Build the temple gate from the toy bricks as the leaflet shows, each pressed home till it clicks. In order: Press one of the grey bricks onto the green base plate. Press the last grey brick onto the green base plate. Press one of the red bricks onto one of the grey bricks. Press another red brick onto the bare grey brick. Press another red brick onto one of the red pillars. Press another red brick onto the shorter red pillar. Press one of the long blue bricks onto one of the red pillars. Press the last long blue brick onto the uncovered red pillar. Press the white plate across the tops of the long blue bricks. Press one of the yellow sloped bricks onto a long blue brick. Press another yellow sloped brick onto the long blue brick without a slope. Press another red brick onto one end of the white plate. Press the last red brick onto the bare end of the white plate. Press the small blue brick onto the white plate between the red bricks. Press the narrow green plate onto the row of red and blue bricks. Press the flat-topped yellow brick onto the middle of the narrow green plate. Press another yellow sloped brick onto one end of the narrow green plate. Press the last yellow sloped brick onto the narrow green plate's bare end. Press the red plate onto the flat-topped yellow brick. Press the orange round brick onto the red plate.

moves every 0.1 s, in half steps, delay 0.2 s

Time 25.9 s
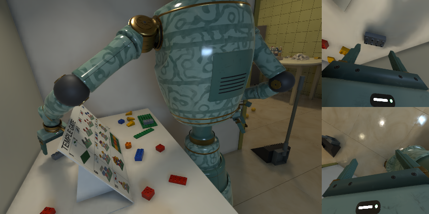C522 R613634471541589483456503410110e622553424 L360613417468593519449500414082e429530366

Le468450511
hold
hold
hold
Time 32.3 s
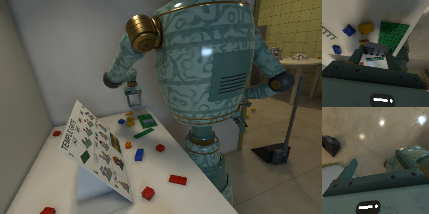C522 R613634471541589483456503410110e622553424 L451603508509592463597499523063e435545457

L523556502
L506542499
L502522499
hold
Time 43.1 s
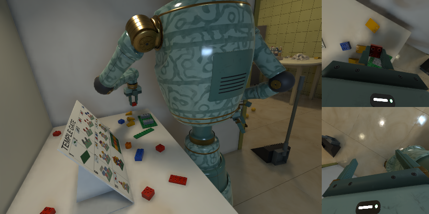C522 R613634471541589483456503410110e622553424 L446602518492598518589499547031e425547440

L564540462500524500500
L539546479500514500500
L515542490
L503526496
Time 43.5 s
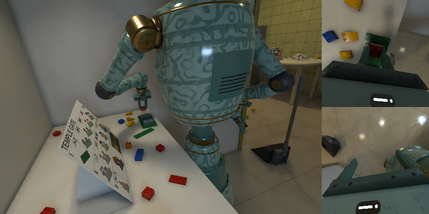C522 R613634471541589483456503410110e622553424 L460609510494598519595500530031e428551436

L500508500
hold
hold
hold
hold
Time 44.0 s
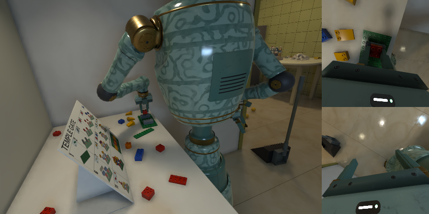C522 R613634471541589483456503410110e622553424 L460613510495598519595499530031e429552436

L502506499500502500500
L501512497
L500514500
L498512501
L500512500
L501514497
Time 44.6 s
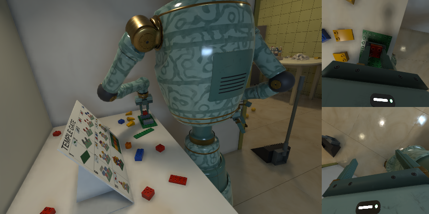C522 R613634471541589483456503410110e622553424 L460615510495598519596499529031e430553436

L501522497
L501528497
L501530497
hold
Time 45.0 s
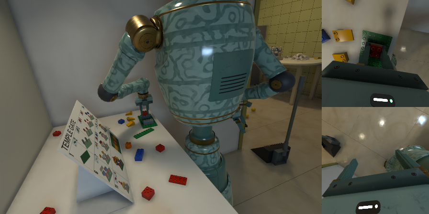C522 R613634471541589483456503410110e621553424 L460615510495598519596500529031e430553436

hold
L501512497
L501496497
L501492497
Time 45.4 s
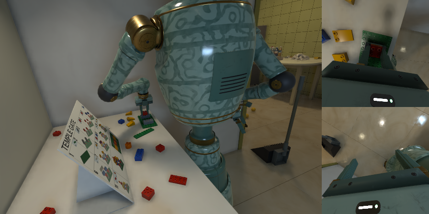C522 R613634471541589483456503410110e621553424 L460615510494598520596500529031e430553435

L501490497
L501496497
L502502499
L500506500
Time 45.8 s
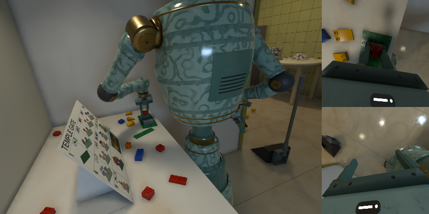C522 R613634471541589483456503410110e622553424 L460614510495598519596499529031e429553435

L500508500
L500512500
L502516499
L500520500
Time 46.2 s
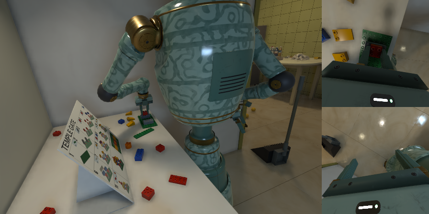C522 R613634471541589483456503410110e622553424 L460615510495598519596500529031e430553435

L500522500
L499522498
hold
hold
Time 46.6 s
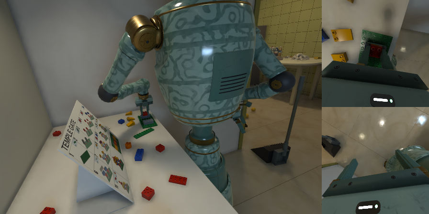C522 R613634471541589483456503410110e621552424 L460616510494598520596500529031e430553435

L499510498
L499502498497500499516
L500500500
L502496499
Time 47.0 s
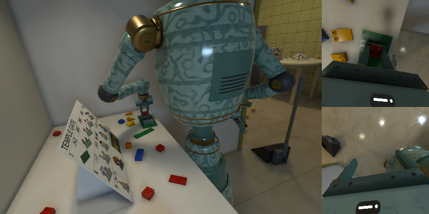C522 R613634471541589483456503410110e621553424 L460616510494598520596500529032e430554435

L502496499
hold
hold
Le487486511
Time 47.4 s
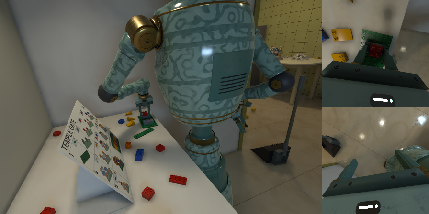C522 R613634471541589483456503410110e622553424 L460616510495598519596500529047e430553435

Le473468522
Le468456529
L500500500e468454531
Le474454533
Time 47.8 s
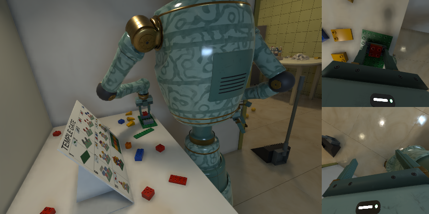C522 R613634471541589483456503410110e622553424 L460616510494598519596500529047e426548439

Le476452534
L500498500499500498500e479450535
Le486464527
hold
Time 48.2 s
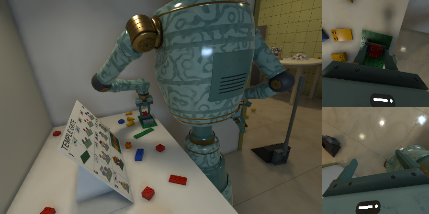C522 R613634471541589483456503410110e622553424 L460616510494598519596500529047e421538445

hold
hold
L500474500
L496448497500502500504
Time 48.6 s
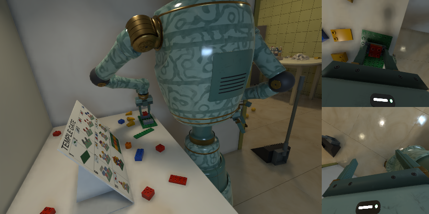C522 R613634471541589483456503410110e622553424 L460616510495598519596499529047e420536447

L472434489498510501500
L445438474497518504500
L417460463497524504500
L403484456495530503500
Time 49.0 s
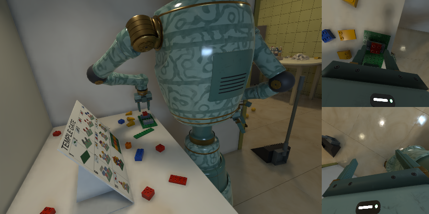C522 R613634471541589483456503410110e622553424 L457606508495598519597500524051e414529443

L394498452493534504500
L396502451494536505500
L398504450494538505500
L398506450493538504500
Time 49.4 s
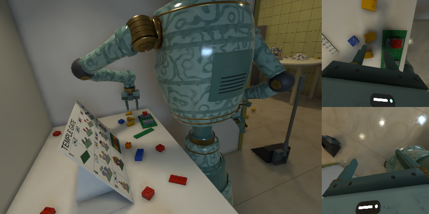C522 R613634471541589483456503410110e622553424 L437603499497599516600503503051e406522428

L398506452492538502500
L399504453492538502500
L401502453493540504500
L398504452491540504500
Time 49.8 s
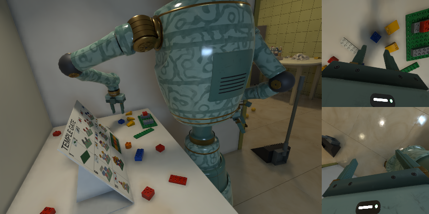C522 R613634471541589483456503410110e622553424 L418604490499599513598504479051e404518419

L395504449490538503500
L396504451490536503500e497488490
L398506450492536502500
L401510453492532502500
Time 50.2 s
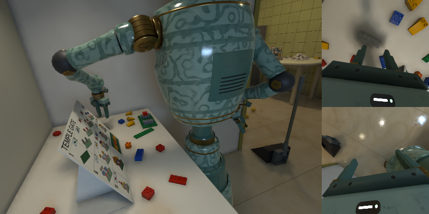C522 R613634471541589483456503410110e622553424 L397605481500600507588504453051e403515413

L415522457492526502500
L431532467494522501500
L459538480496514502500
L482538491498508501500
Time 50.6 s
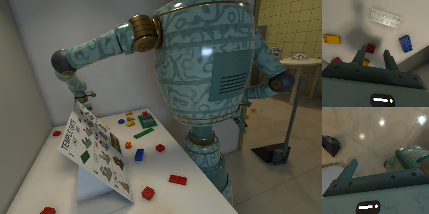C522 R613634471541589483456503410110e622553424 L375608470501600501574500433051e404517415

L496524497
L500510500
hold
hold
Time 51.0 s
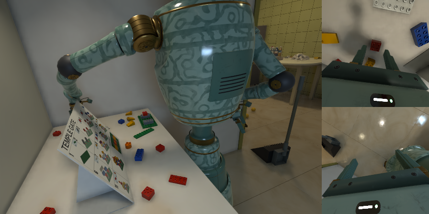C522 R613634471541589483456503410110e622553424 L371614468501600500571500429051e405520417

L502510499
L502522499
L501532502
L501534502
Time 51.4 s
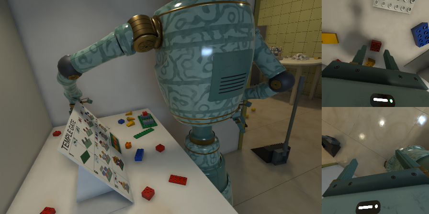C522 R613634471541589483456503410110e622553424 L371615468500600500571500429051e405520418

L500530500
L499520498
L502510499
hold
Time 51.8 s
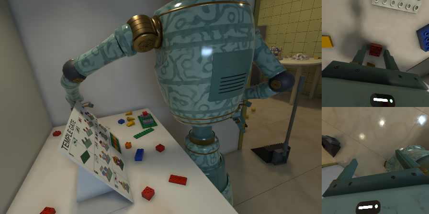C522 R613634471541589483456503410110e622553424 L371622468501600500571500429051e407525422

hold
L500498500500502500460
L499498498500502500460
L499498498500500500467
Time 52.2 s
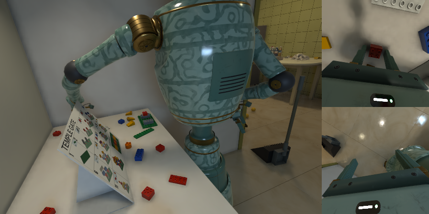C522 R613634471541589483456503410110e622553424 L371623468500600500571500429049e407526422

L500500500
L500496500
L500474500
L504448500
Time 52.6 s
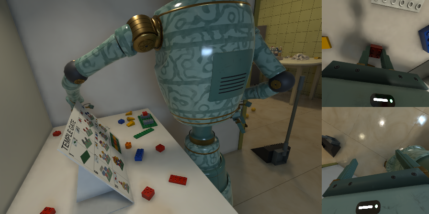C522 R613634471541589483456503410110e622553424 L371623468501600500570500429031e407526422

L527432505500504500500
L554430511500508500500e482446460
L585450519500512500500
L604470522499514498500
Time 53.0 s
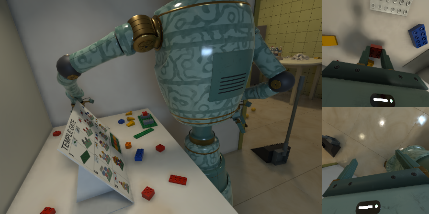C522 R613634471541589483456503410110e622553424 L376611469500600500568501427031e404517414

L616486523499516498500
L616492523499516498500
L616494523501516497500
L616494523501518497500
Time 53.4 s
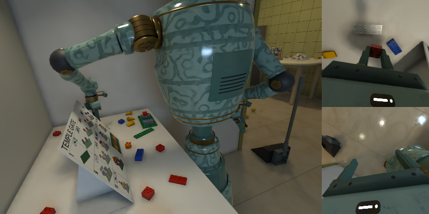C522 R613634471541589483456503410110e622553424 L399606474500600500560500420031e403514411

L618494523499518498500
L616494523500518500500
L612494523500518500500
L613494522500518500500e509520551
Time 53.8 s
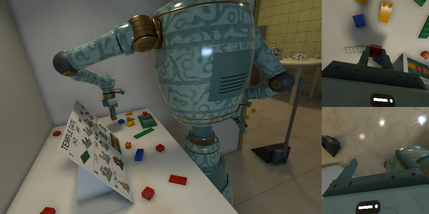C522 R613634471541589483456503410110e622553424 L423605478500600500550500413031e404517416

L615494522499518498500e512522561
L613494522501516497500e518526565
L616498523501516497500
L611502522500514500500
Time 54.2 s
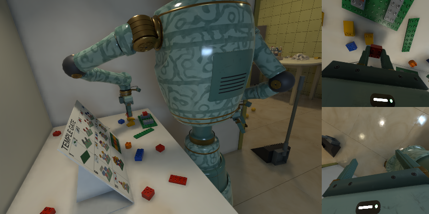C522 R613634471541589483456503410110e622553424 L446604483500600500538500408031e406522428

L596520518500512500500
L571534514500510500500
L538542506
L514540502
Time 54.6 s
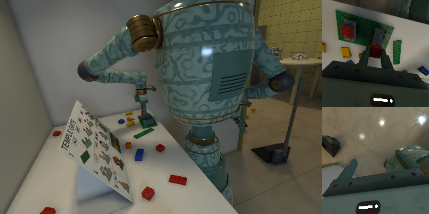C522 R613634471541589483456503410110e622553424 L466608486500600500530500405031e413530441

L500526500
hold
L500500500
hold
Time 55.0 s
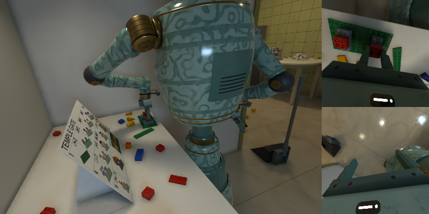C522 R613634471541589483456503410110e622553424 L467613487501600500529500404031e416533442

hold
L500506500
L500510500500502500500
L502512499
L502512499
L500512500
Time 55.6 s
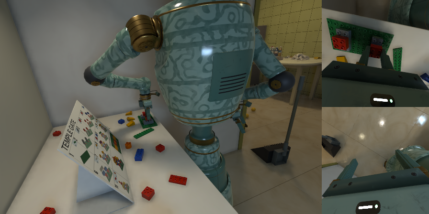C522 R613634471541589483456503410110e622553424 L468615487501600500529500404031e416534442

L500516500
L499522498
L499528498
L499530498
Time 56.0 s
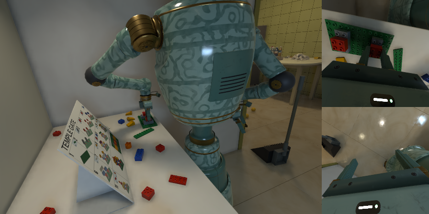C522 R613634471541589483456503410110e621553424 L468616487500600500529500404031e417534442

hold
hold
L499512498
L499496498
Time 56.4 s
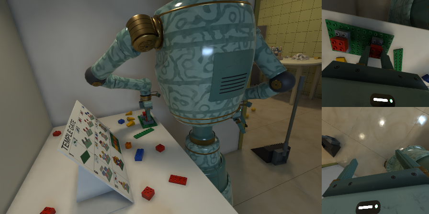C522 R613634471541590483456503410110e621553424 L468616487500600501528501404031e417534442

L497492499
L497490499500498500500
L499496498
L500500500
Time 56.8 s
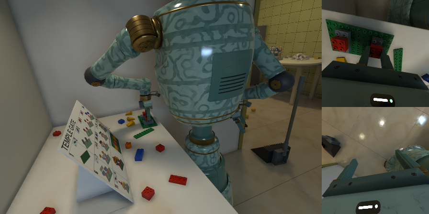C522 R613634471541589483456503410110e622553424 L468615487501600500529500404031e416534442

L500506500
L500510500
L501512497
L499514498
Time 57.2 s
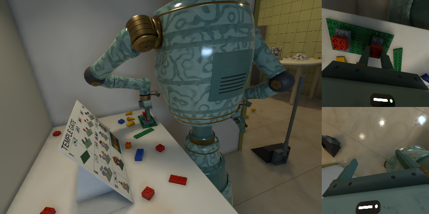C522 R613634471541589483456503410110e622553424 L467615487501600500529500404031e416534442

L499520498
L499522498
L499522498
hold
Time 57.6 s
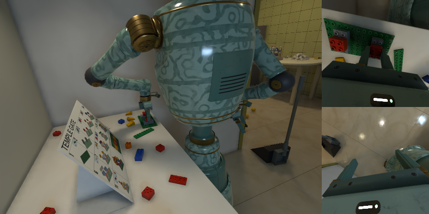C522 R613634471541589483456503410110e621553424 L467617487501600500529500404031e417535442

hold
L499510498
L501500497501500502516
hold
L499498498
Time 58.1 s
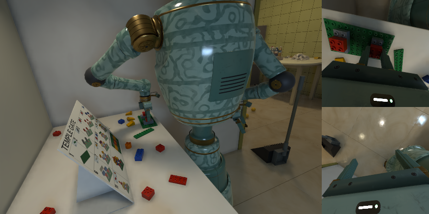C522 R613634471541589483456503410110e622553424 L467617487501600500529500404031e417535441

L500498500
L500494500
L501474502
L498450496500498500504
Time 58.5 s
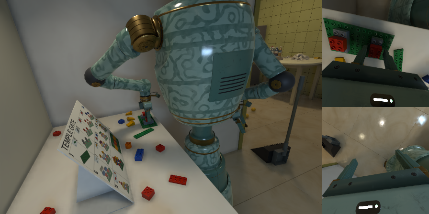C522 R613634471541589483456503410110e622553424 L468617486500600501529500404047e417535441

L493440468500490500500
L485444438500480500500
L481460420499476498500
L482476418499476498500
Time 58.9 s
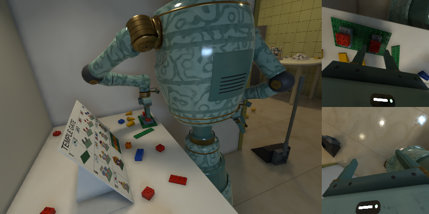C522 R613634471541589483456503410110e622553424 L467607483500600501534501406051e412529437

L486486431498482501500
L489490450498488501500
L494496474
L497500490
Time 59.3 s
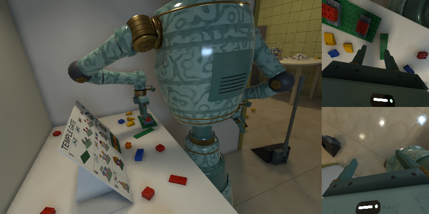C522 R613634471541589483456503410110e622553424 L463602467501600501547501412051e407525424

hold
hold
B501500500
B505500499
B510500497
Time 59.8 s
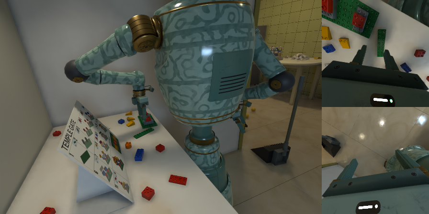C522 R613634471541589483456503410110e622553424 L462601465501600501549500413051e407525423

B515500495
B520500494
B524500493
B529500492
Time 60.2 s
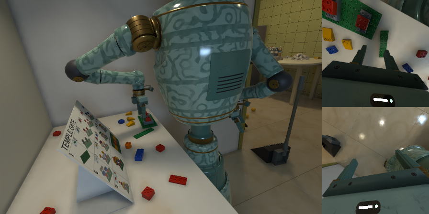C522 R611634475541589482455503411110e619553428 L461601470501600501548500412051e404525430

B532499491
B535499491
B537499490
B539500489
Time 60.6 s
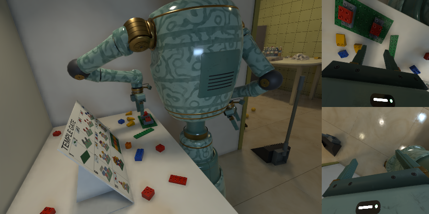C522 R607634484541589482453503412110e614553438 L457601483501600501546500411051e399525445

B539500489
B539500489
B538499489
B538499489
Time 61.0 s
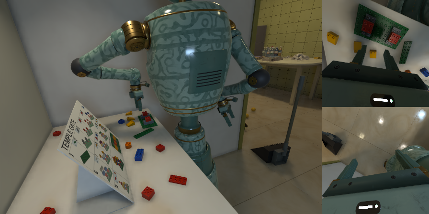C522 R602634497540589480450503413110e607553450 L452602500501600500543500410051e393525464

B535499490
B532500491
B528500492
B525500493
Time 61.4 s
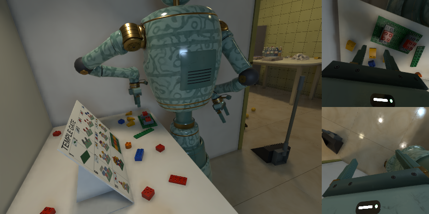C522 R598634509540589479448503415110e602553462 L448602517501600500540500408051e388525482

B521500494
B515500496
B510500497
hold
